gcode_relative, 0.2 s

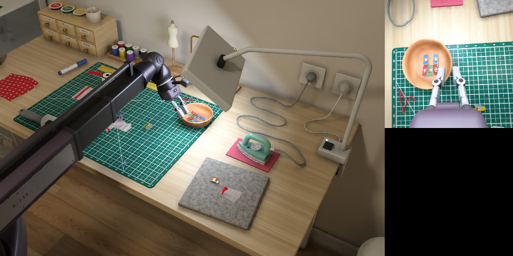R 632 486 62, 42 -42 -81, -71 -71 0, 14. Camera 407 -594 943, 18 74 -65, 97 -23 0

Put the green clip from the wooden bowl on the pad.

G91 G1 X4.9 Y39.2 Z-0.1
